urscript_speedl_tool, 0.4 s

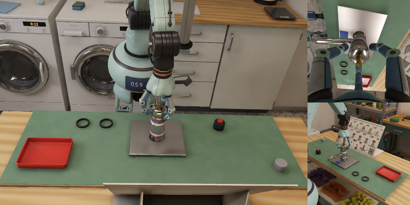R 50 615 743, -1 100 1, -35 0 -94, 59, tips 0 -37 147, 32 19 147, -33 19 146. Base. Camera 764, 3 62 79, 100 -5 0

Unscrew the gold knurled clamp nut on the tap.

speedl(in_tool([0.000, 0.000, 0.000, -0.01, -0.01, 2.07]), a=5)
rq_move(149)
set_thumb([0.000, 0.000, 0.000])
set_index([0.000, 0.000, 0.000])
set_middle([0.000, 0.000, 0.000])
set_base([0.000, 0.000, 0.000])
